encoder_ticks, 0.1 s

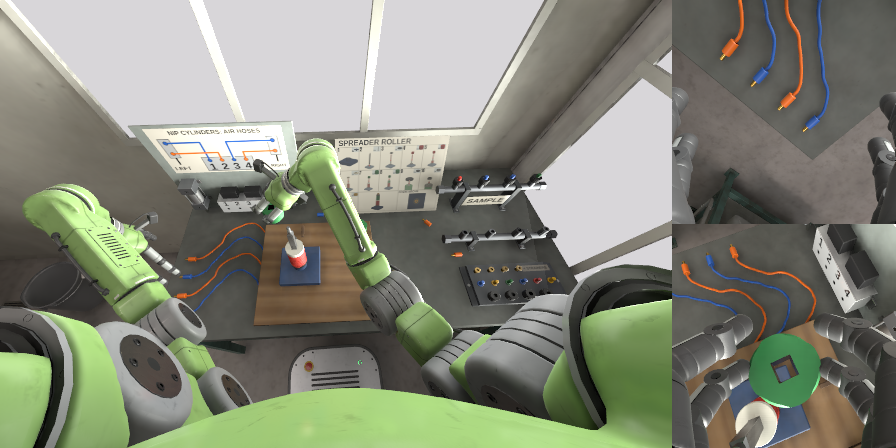R joints -29 0 52 76 62 -115 98, 507 158 313, 24 59 -77, 93 -37 0, 41, tips 19 -29 147, 18 29 146, -18 33 147, -18 -33 147. L joints 42 -12 75 51 122 151 118, 407 472 221, 4 -5 -100, -75 -66 0, 126, tips 18 74 147, 18 -74 147, -18 -74 147, -18 74 147. Torso joints 806. Base. Camera 102 -2 838, 53 -4 -85, -7 -100 0
1713,2047,2641,2909,2754,734,3168,41,19,-29,147,18,29,146,-18,33,147,-18,-33,147,2528,1907,2905,2627,3432,3761,3394,126,18,74,147,18,-74,147,-18,-74,147,-18,74,147,806,0,0,2048

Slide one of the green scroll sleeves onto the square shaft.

1715,1998,2728,2935,2800,647,3254,42,19,-29,147,18,29,146,-18,16,143,-18,-17,144,2528,1907,2905,2628,3433,3761,3394,126,18,74,147,18,-74,147,-18,-74,147,-18,74,147,806,0,0,2048
